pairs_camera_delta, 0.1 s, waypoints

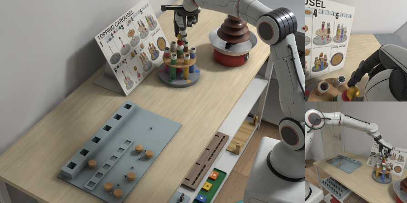R 124 -293 1969, 0 76 65, -8 -65 76, 5, tips 8 48 177, 33 85 179, 9 63 99, -14 59 88, -31 58 80. Base. Camera 1290, 0 -76 -66

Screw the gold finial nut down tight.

position x=+0 y=+0 z=-1 rotation rx=-0.1 ry=+0.8 rz=+0.1 grip=-5 thumb thumb_x=+16 thumb_y=+10 thumb_z=-4 index index_x=-10 index_y=-10 index_z=-4 middle middle_x=+0 middle_y=+0 middle_z=+0 ring ring_x=+0 ring_y=+0 ring_z=-1 little little_x=+1 little_y=+0 little_z=-1 | base forward=+0 left=+0 turn_left=+0.0
